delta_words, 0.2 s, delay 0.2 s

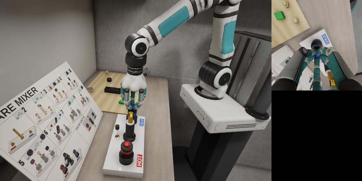R 12 381 564, 0 100 0, 4 0 -100, 14, tips 0 -15 147, 15 -5 147, 10 13 147, -8 12 147, -14 -4 146. Base. Camera 501, 3 48 88, 100 -7 0

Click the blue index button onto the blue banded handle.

R down 7 near 1 close 14t500513493i484505491m491486490r510487490l514504491 B500500500
